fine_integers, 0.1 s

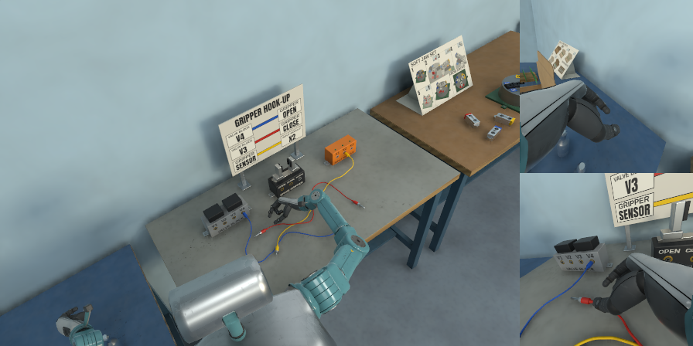R 549 -382 51, 1 82 -58, 100 -2 0, 15, tips 15 26 124, 15 68 125, 6 43 74. L 522 372 229, 74 -35 -57, -43 -90 0, 15, tips 15 -26 124, 15 -68 125, 6 -43 74. Base. Camera -296 31 1301, 63 -29 -72, -54 -83 -14
54864,-38206,5070,-16644,-16307,-8601,1503,1537,2584,12416,1517,6844,12517,620,4330,7412,52224,37235,22891,25572,-5739,13341,1490,1550,-2582,12405,1485,-6836,12515,623,-4308,7400,0,0,0

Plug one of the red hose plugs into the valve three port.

54888,-34985,3771,-16559,-16369,-8572,1531,1466,2514,12417,1554,6829,12491,661,4364,7367,52226,37250,22885,25571,-5737,13341,1536,1613,-2609,12402,1466,-6784,12510,662,-4306,7379,0,-9,0
